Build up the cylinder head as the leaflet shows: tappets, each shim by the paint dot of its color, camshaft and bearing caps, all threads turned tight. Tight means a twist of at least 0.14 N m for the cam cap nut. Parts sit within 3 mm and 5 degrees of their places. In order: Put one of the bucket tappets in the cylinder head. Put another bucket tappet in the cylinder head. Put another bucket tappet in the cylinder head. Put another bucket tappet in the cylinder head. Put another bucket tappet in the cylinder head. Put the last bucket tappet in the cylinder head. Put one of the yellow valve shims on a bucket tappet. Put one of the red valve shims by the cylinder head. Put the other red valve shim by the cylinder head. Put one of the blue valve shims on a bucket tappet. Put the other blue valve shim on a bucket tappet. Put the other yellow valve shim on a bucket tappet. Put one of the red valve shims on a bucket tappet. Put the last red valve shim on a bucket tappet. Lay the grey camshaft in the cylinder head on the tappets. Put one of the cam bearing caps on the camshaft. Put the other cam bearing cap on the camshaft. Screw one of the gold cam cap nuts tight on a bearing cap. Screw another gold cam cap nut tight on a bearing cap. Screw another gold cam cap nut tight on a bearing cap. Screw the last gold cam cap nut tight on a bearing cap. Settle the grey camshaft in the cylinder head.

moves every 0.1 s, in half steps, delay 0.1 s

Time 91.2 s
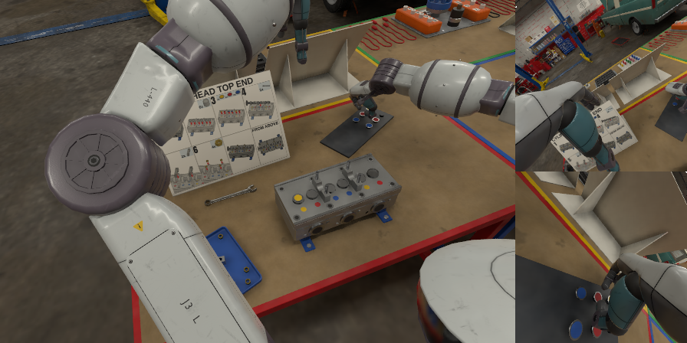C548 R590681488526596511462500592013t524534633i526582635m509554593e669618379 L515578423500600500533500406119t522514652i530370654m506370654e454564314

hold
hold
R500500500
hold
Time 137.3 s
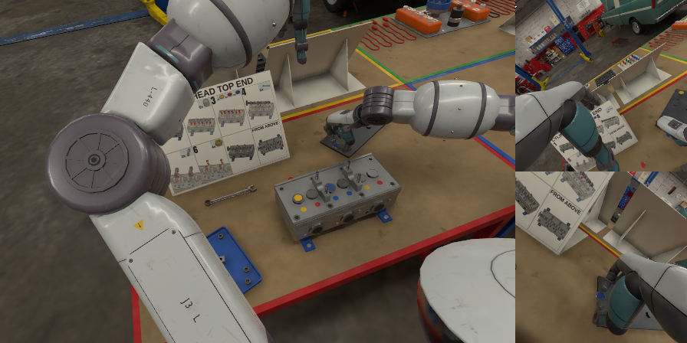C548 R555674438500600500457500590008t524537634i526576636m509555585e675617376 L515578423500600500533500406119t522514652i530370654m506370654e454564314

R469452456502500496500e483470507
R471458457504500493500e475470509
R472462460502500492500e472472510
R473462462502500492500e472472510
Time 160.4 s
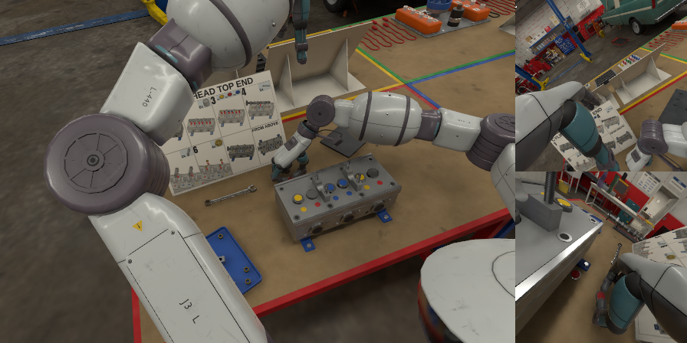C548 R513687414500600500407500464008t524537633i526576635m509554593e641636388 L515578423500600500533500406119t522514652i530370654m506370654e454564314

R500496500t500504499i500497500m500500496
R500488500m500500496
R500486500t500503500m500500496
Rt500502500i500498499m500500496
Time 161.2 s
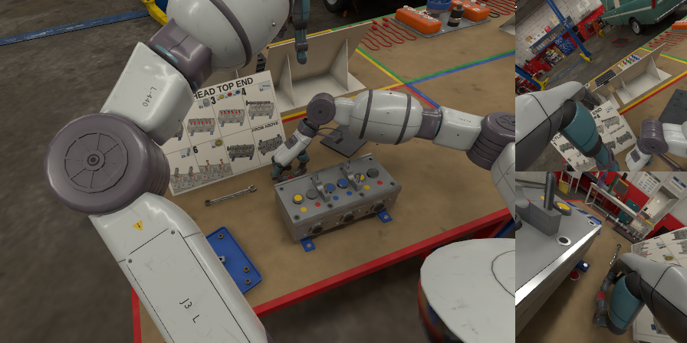C548 R513685414500600500407500464008t524538633i526576635m509555584e641635388 L515578423500600500533500406119t522514652i530370654m506370654e454564314

R498468499
R500452496502508501500
R499448488504524502500e524462497
R500446484504534502500e532452495
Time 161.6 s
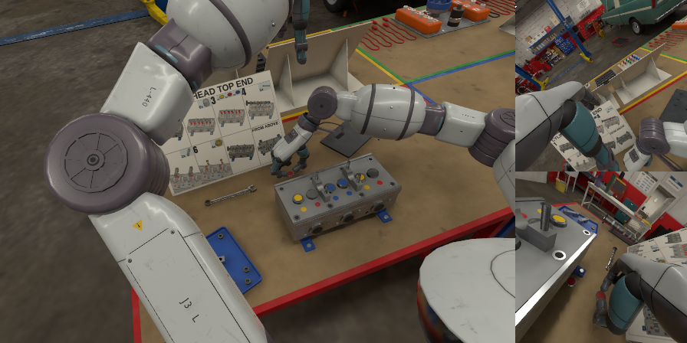C548 R513678413500600501405500469008t524538633i526576635m509555585e641633388 L515578423500600500533500406119t522514652i530370654m506370654e454564314

R498446478504536500500
R497450476504536500500
R495454475506536501500t501503499i501497499
R496456473506536501500m500500499
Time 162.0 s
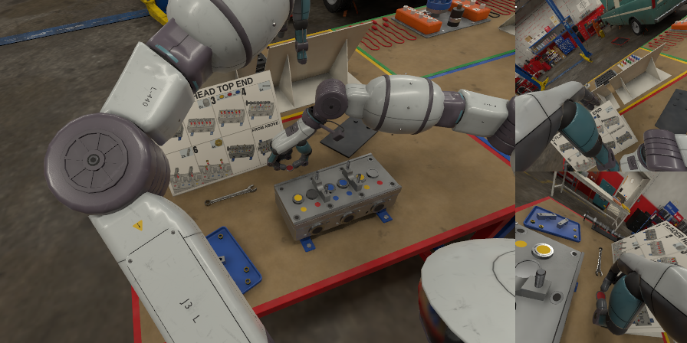C548 R513666408500600504400500496007t524538633i526576635m509555585e647622387 L515578423500600500533500406119t522514652i530370654m506370654e454564314

R496456469504536500500t501504499i501496499m500500498e513450493
R496454466504536500500t500504498m500500497e504442493
R497454464505536498500i500496498
R497454464505536498500m500501498
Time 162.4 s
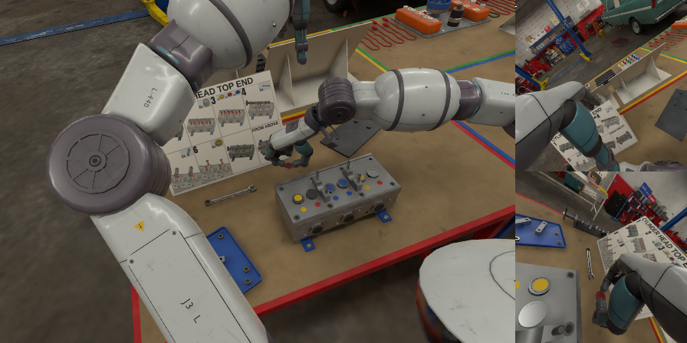C548 R512657402502600508403500524007t524538634i527576636m509555583e650611386 L515578423500600500533500406119t522514652i530370654m506370654e454565315

R498462462505538498500
R498462462505536498500
R499464461504536497500
R504468459505536496500
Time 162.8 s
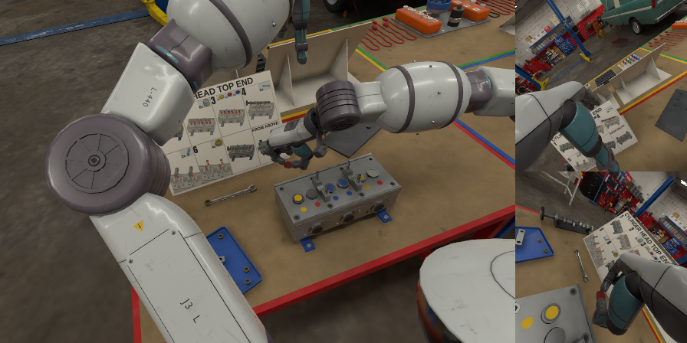C548 R512647392505599510415499553008t524537633i526576636m509556581e646599384 L515578423500600500533500406119t522514652i530370654m506370654e454564314

R513474455505536496500e475446491
R522486455503536495500
R529498459503536495500
R534514466503536495500
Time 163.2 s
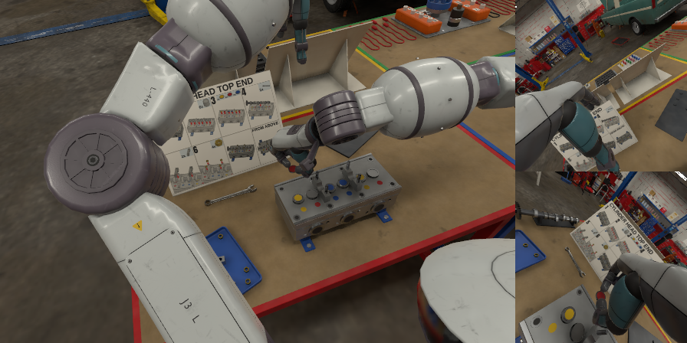C548 R516644383511599511433499574008t524537633i526576636m509556581e642590383 L515578422500600500533500406119t522514652i530370654m506370654e454564314

R538522473503536495500
R537530477504534493500
R532536479501530494500e479490500
R523542483500520496500e481498501
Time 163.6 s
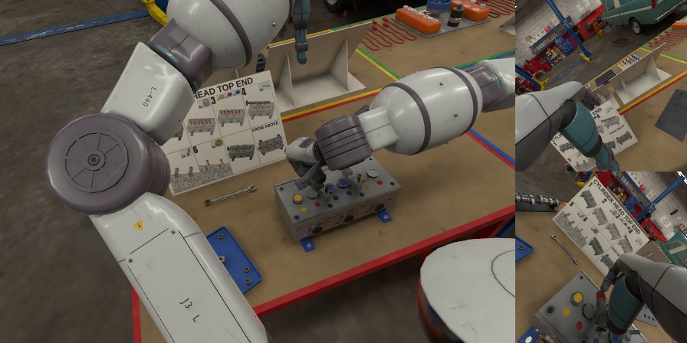C548 R524649378515598510451499587008t524537633i526576636m509556581e640588382 L515578423500600500533500406119t522514652i530370654m506370654e454564314

R512542491500510496500
R506534497
R502516501t500503499i500497499m500499501
R500504500m500499502
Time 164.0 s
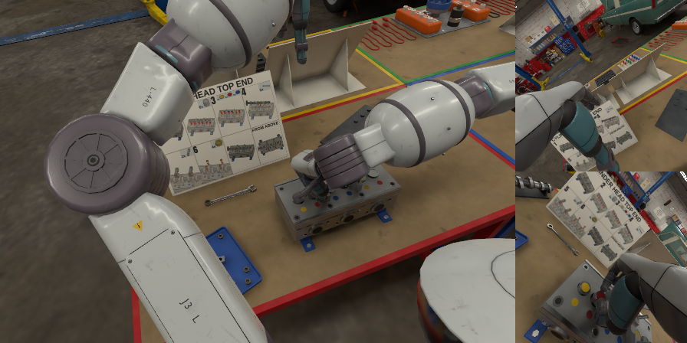C548 R526656377518598509458500591008t524537633i526576636m509555582e637590383 L515578423500600500533500406119t522514652i530370654m506370654e454564314

Rm500499503
hold
R500502500
R503504499
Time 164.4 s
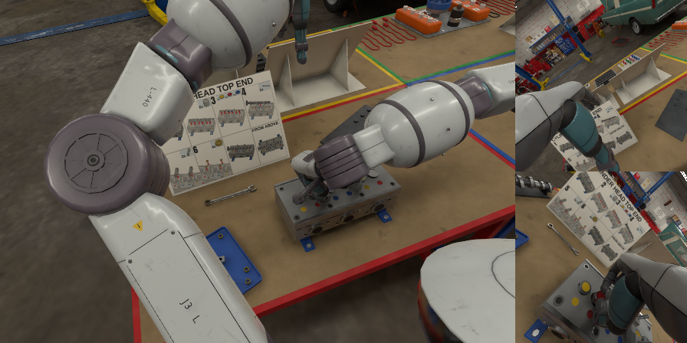C548 R526656376518598509458500591007t524537633i526576636m509554584e637590383 L515578423500600500533500406119t522514652i530370654m506370654e454564314

R505506498
R503506499
hold
hold
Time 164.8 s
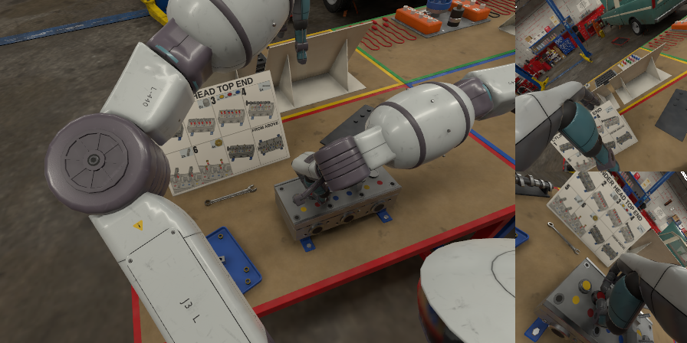C548 R527658376518598509458500591007t524537633i526576636m509554584e638590384 L515578423500600500533500406119t522514652i530370654m506370654e454564314

hold
R500502500
hold
R503504499
R500504500
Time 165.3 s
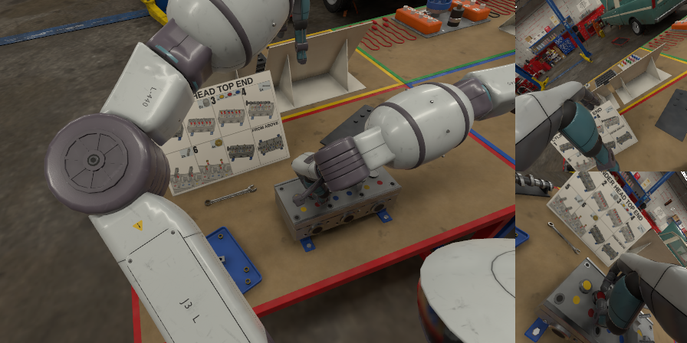C548 R527658376518598509458500591007t524537633i526576636m509554584e637591384 L515578423500600500533500406119t522514652i530370654m506370654e454564314

R500504500
R500504500
R500500500
hold
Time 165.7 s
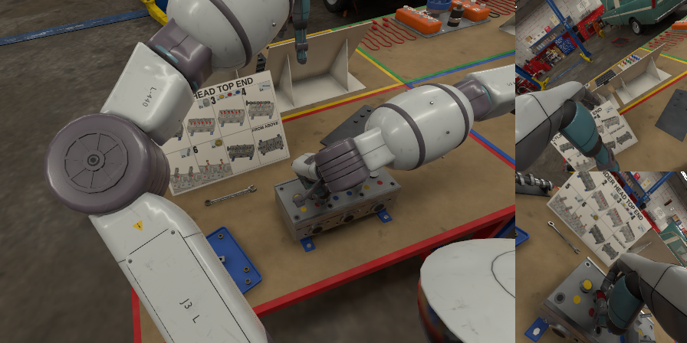C548 R527658376518598509458500591008t524537634i526575636m509554584e638591384 L515578423500600500533500406119t522514652i530370654m506370654e454564314

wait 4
Rt500502499m500500501
Rt500501500i500499500
Rt500499500i500501500m500500499
Rm500500499
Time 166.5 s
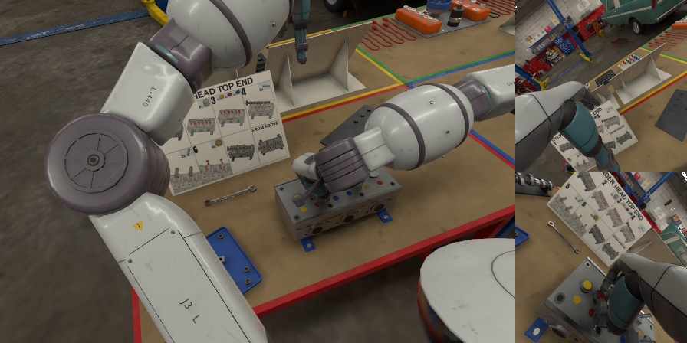C548 R527658376518598509458500591008t524537634i526575636m509554585e638591384 L515578423500600500533500406119t522514652i530370654m506370654e454564314

Rt500499500i500502500
Rt500498500
Rt500497500i499503500
Rt500496500i499504500
Rt500499500i499505500m500500504
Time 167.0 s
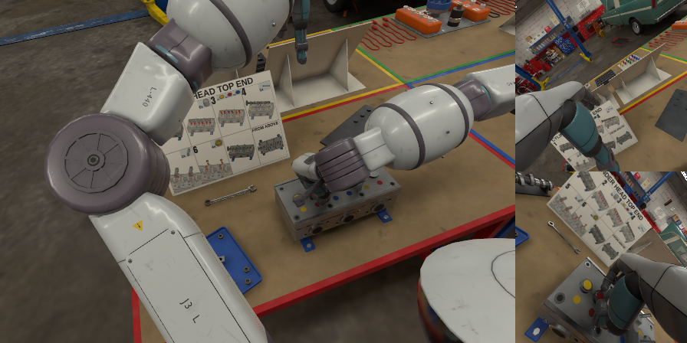C548 R527658376518598509458500591012t524535634i526578636m509554584e638591384 L515578423500600500533500406119t522514652i530370654m506370654e454564314

Ri500503500m500500506
R500498500m500500507
R496474503500498500500
R493444505m500500503
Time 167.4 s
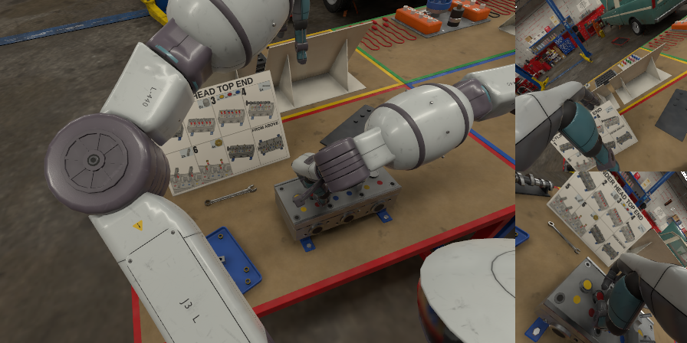C548 R527658376518598509458500591014t524534634i526582636m509554590e638591384 L515578423500600500533500406119t522514652i530370654m506370654e454564314

R486430509498488504500
R482432513496474507500e533486489
R479440518496466507500t500501500e537494490
R476448519496466507500e532502495
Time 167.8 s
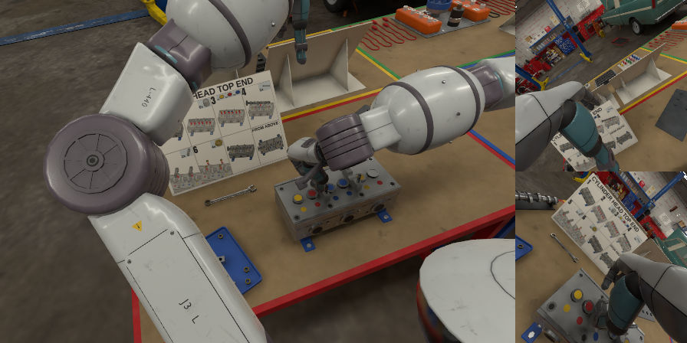C548 R524645378515598509448500586014t524534634i526582636m509554593e641587382 L515578422500600500533500406119t522514652i530370654m506370654e454564314

R475450521493468508500
R475448525493468508500
R483450536492464507500
R493454546492464507500
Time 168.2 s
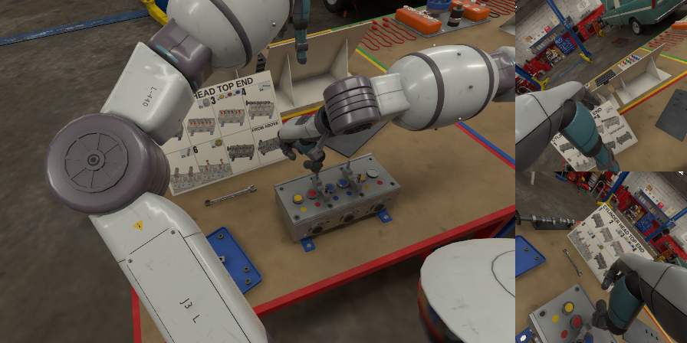C548 R518632383508599508426500568013t524535633i526582636m509554593e647589381 L515578423500600500533500406119t522514652i530370654m506370654e454564314

R506466551492466507500
R517482552492468507500e537534499
R524506552492468507500e539540499
R528526549493466505500
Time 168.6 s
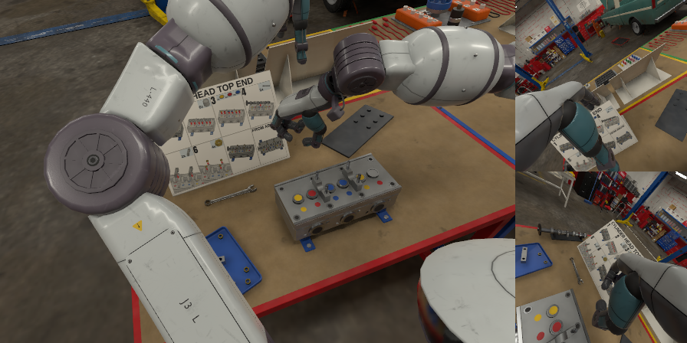C548 R519626392503600504413501549013t524535633i526582636m509554593e653594381 L515578423500600500533500406119t522514652i530370654m506370654e454564314

R528544545491464504500
R526554541489464503500
R521558536489464503500
R520560531490466501500
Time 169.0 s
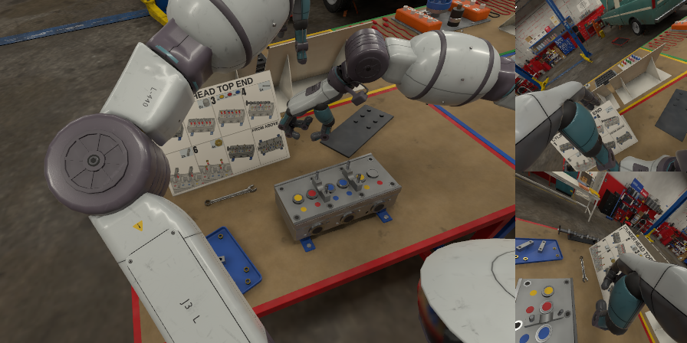C548 R525635403499600497402500521013t524535633i526582636m509554593e659610382 L515578423500600500533500406119t522514652i530370654m506370654e454564314

R518556526492468502500e496548507
R515554522493468501500e489538508
R514556521491468500500e485540508
R515560522489466499500
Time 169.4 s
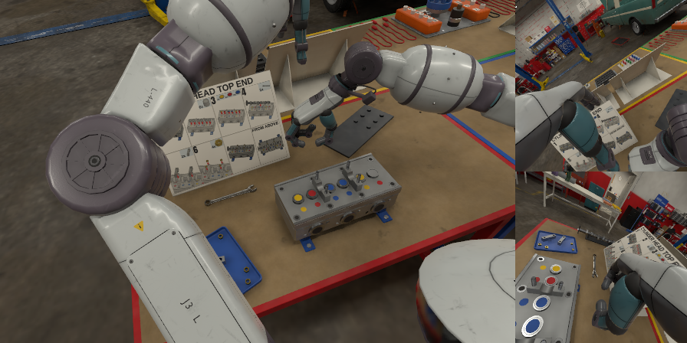C548 R529647408500600491400500495013t524535633i526582636m509554593e658620384 L515578423500600500533500406119t522514652i530370654m506370654e454564314

R515564522490464497500
R515566519490464497500
R513566514491464495500e462534511
R513566509493464496500e463530510
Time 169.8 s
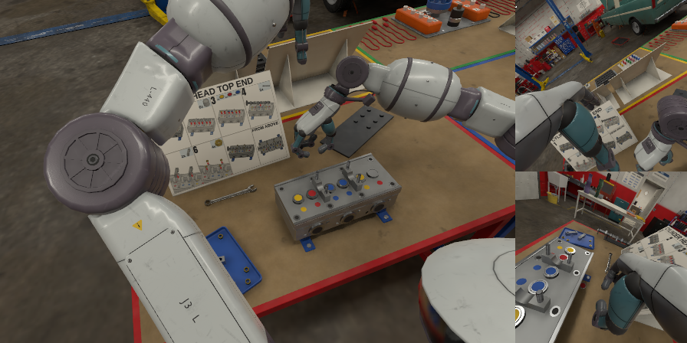C548 R532661413504599484405499469013t524535633i526582636m509554593e651630386 L515578423500600500533500406119t522514652i530370654m506370654e454564314

R512562499495476497500e479526505
R509556491497490496500
R505538491
R502514496
